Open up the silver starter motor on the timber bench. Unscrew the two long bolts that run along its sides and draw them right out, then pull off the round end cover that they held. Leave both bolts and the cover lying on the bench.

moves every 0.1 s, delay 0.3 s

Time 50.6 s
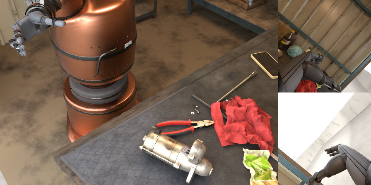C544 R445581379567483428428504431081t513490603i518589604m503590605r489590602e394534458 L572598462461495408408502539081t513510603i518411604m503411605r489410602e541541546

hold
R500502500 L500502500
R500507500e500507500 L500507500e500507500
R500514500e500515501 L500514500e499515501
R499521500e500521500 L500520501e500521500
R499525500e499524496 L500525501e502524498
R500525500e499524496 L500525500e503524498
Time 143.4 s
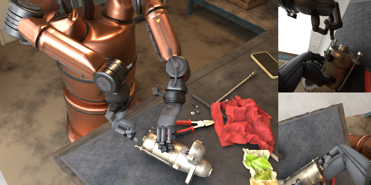C544 R494668377568564465443577529000t518537567i515538604m505537563r492534555e417601427 L520671374519589459551526582051t512492604i517427605m503430605r490436602e504612481

R499498500489488508500i499502501 L512484513
R499497500489487508500 L514486515
R499497500489487508500 L515487515
R498498500489488508500 L515487515
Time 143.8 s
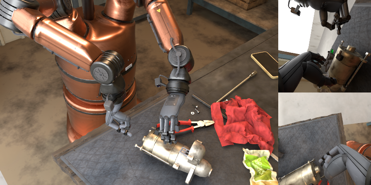C544 R490665379567566467434574514000t518537567i515539604m505537563r492534555e415596430 L522662377519589460551526582057t512495604i517425605m503426605r490428603e504604483

R498498501489488507500 L514487515
R498498501489487507500 L514487515i501500500
R498498500489487508500 L514488514
R498498500489488508500 L509492509
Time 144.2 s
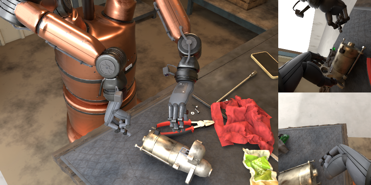C544 R489665379565569468425565489000t518537567i514540604m505537563r492534555e416592431 L529656383519589459551526582058t512496604i517425605m503425605r490425602e508596487

R499497500489488508500 L503497504
R499497500489487508500
R498498500490487508500
R498498500490488508500
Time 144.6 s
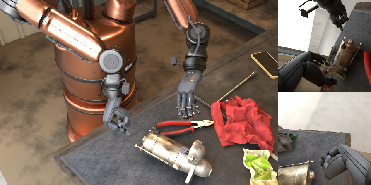C544 R488664379563571469423553465000t518537567i514540604m505537563r492534555e417589433 L534652389519589459551526582058t512496604i518425605m503425605r490425602e510590491

R499498501489488508500e498498502
R499498501489488507500 Le503500502
R498498500489487507500
R498497500489487508500
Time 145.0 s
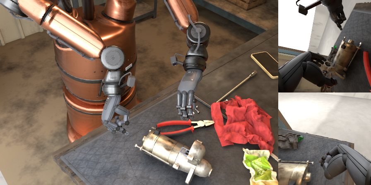C544 R488663379560574469426536443000t518537567i514540604m505537563r492534555e417586435 L534652389519589460551526582058t512496604i518425605m503425605r490425602e510590491

R499498501489488508500
R498498501489488508500
R498498500490488507500
R499498500494492504500
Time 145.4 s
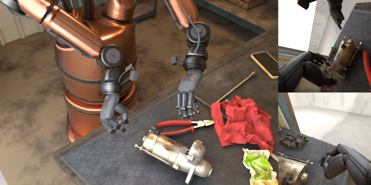C544 R487662379557576468435517426000t518537567i514540604m505537563r492534555e416585435 L534652389519589460551526582058t512496604i518425605m503425605r490425602e511590492

hold
hold
hold
hold
